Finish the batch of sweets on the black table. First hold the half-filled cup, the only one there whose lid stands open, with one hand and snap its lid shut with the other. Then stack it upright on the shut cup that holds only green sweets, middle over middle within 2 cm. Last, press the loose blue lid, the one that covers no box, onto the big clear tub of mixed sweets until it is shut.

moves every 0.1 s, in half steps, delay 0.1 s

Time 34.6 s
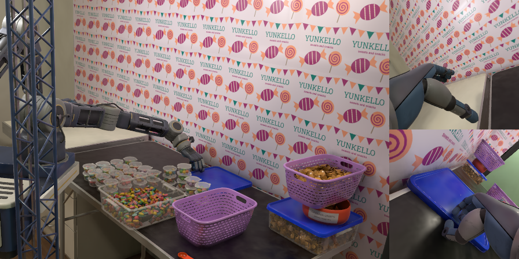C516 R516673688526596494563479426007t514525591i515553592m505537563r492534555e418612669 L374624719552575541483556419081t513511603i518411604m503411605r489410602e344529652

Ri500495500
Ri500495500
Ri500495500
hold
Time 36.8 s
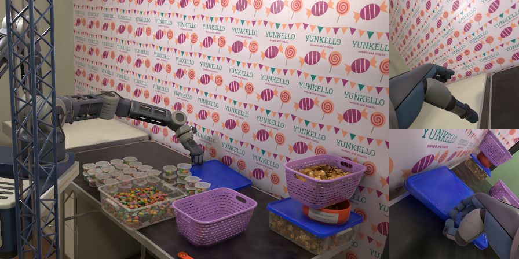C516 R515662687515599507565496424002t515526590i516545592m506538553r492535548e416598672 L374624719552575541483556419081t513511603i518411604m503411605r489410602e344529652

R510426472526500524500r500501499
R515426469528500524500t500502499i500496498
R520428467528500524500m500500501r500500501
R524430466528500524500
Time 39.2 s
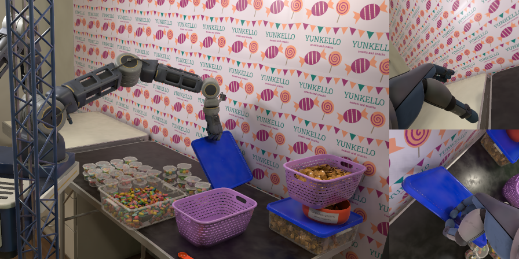C516 R525626671475581553553557437002t514527590i516545592m506538554r492536548e441560650 L374624719552575541483556419081t513511603i518411604m503411605r489410602e343529652

R495450496
R494442494500502500500i501494496
R493432491500504500500t501503499i501494495r500500499
R489428488498508499500t501504499i501493495m500500499
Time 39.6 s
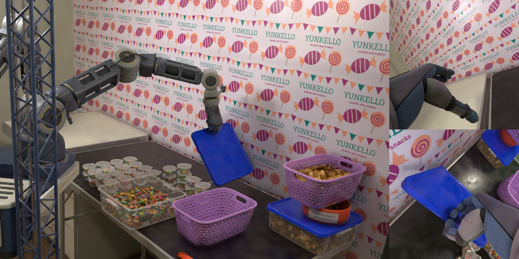C516 R524615670476581554552558437002t514527590i516545592m506538554r492536548e440554648 L374624719552575541483556419081t513511603i518411604m503411605r489410602e343529652

R485424482499510497500t501505499i502492495
R481422474500514500500t501506498i502491494
R476424466500518500500t501507498
R471430460500520500500
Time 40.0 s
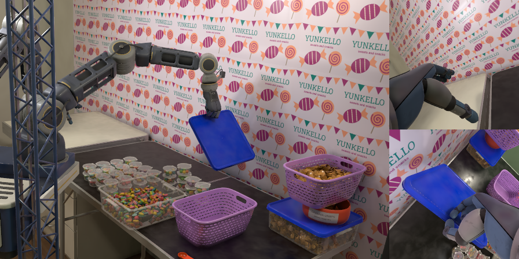C516 R522601667480581555548557433002t514526591i516544591m506538553r492536547e436547647 L374624719552575541483556419081t513511603i518411604m503411605r489410602e344529652

R464440456500524500500r500500499
R461448446498528499500e454462503
R457456441498530499500
R453464435498534499500t501505498i501493495
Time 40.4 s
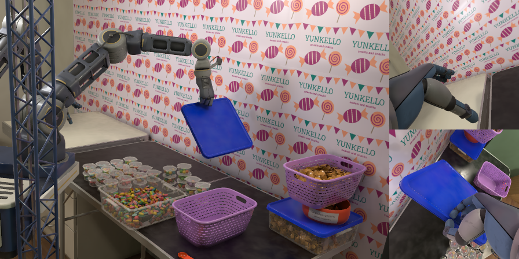C516 R515588658490581557535557426002t514526591i516544591m506538553r492536547e427538646 L374624719552575541483556419081t513511603i518411604m503411605r489410602e343529652

R448474429498538499500t501503499i501496497m500500501r500500501
R445482426497538501500m500499502r500499502
R445488422497538501500
R445492420497538501500m500499503r500499503e453482503
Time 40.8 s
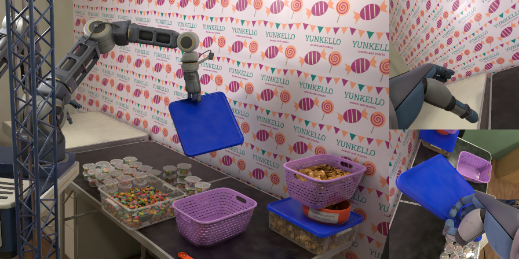C516 R504582642508582557512556418002t515526591i517544592m506537554r492535548e413528646 L374624719552575541483556419081t513511603i518411604m503411605r489410602e344529652

R443496421497540501500e456488506
R443500421497540501500e459490507
R443502421498538499500e464492507
R445506422498538499500
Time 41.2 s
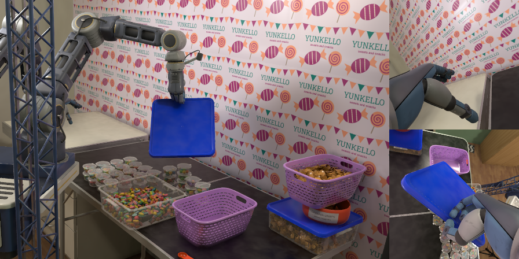C516 R494582627522582552490555417001t514526591i517544592m506537557r492535550e406526647 L374624719552575541483556419081t513511603i518411604m503411605r489410602e343529652

R447512427497540501500
R450518430497540501500
R453528435497538501500
R455536440499536502500
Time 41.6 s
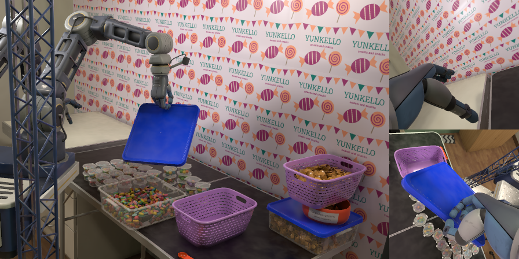C516 R483585611536583543467555423001t514526591i517544592m506537557r492535550e400526648 L374624719552575541483556419081t513511603i518411604m503411605r489410602e344529652

R460542444499532502500e509518516
R465548450499530502500
R470552458497526501500t501502499i500496497m500500499r500500499
R475550464497522501500
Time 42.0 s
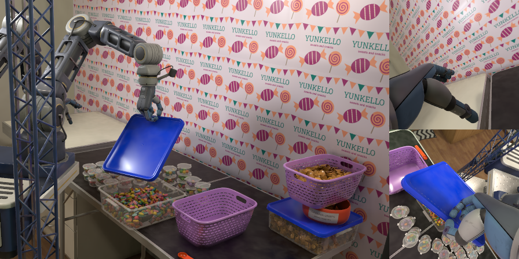C516 R474595598545583532447554435001t514526591i517544592m506537557r492535550e402530651 L374624719552575541483556419081t513511603i518411604m503411605r489410602e344529652

R479548469499520502500
R483546477500516500500r500501499
R489544483500512500500
R491538489500508500500e518518508
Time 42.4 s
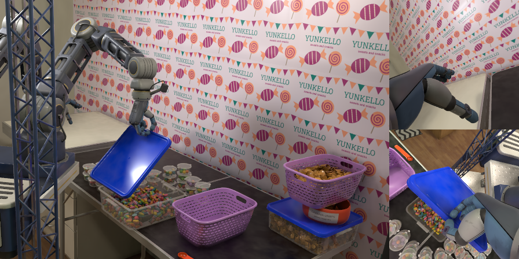C516 R470605593549584526439553442002t515526590i516544592m506537556r492535549e405531652 L374624719552575541483556419081t513511603i518411604m503411605r489410602e344529652

R494530492500506500500e516516510
R496522494e511510504
R498512495e506504500
R498506495499500502500e502502501
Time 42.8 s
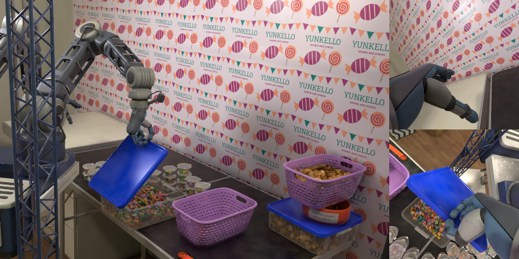C516 R469612591550583524436554445001t515526590i516544592m506537556r492536549e409534653 L374624719552575541483556419081t513511603i518411604m503411605r489410602e343529652

hold
hold
hold
R500502500
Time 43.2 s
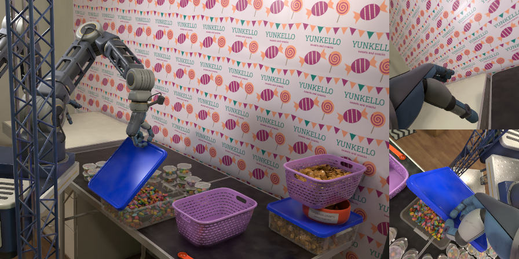C516 R469613591549584523436553444001t515526590i516544592m506537556r492536549e409534653 L374624719552575541483556419081t513511603i518411604m503411605r489410602e343529652

R502506501
R503514503
R507520505
R510522508
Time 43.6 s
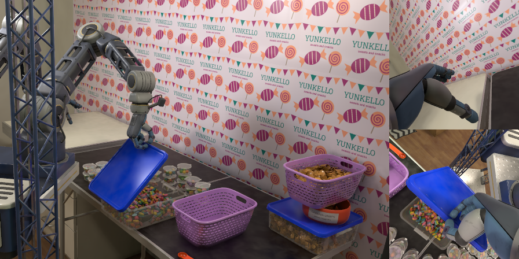C516 R470615592549584523436553444001t515526590i516544592m506537556r492536549e410535653 L374624719552575541483556419081t513511603i518411604m503411605r489410602e343529652

R512522508497500501500
R513524511497500503500
R516526514496500505500
R521532518490500511500
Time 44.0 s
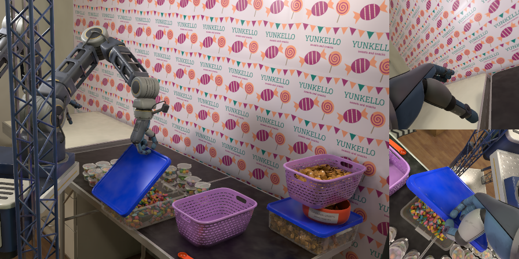C516 R473621594547585521435550443001t515526590i516544592m506537556r492536549e414539655 L374624719552575541483556419081t513511603i518411604m503411605r489410602e343529652

R526538522483500518500
R526544522482500521500e530576536
R524548521482500521500
R521550518482500521500
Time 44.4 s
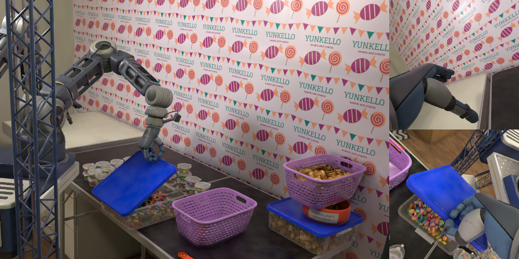C516 R478631599534593510429533438001t515526591i516544591m506537556r492536549e420554662 L374624719552575541483556419081t513511603i518411604m503411605r489410602e343529652

R520552515482500521500
R516552514483500519500
R514552513481500519500
R513550511483500519500
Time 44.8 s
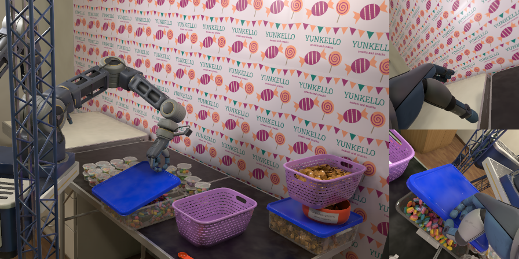C516 R481643602520598497425513435001t515526591i516544591m506537556r492536549e426569665 L374624719552575541483556419081t513511603i518411604m503411605r489410602e343529652

R510548508483500518500
R512534508487500514500
R514520513492500510500
R516508514496500505500
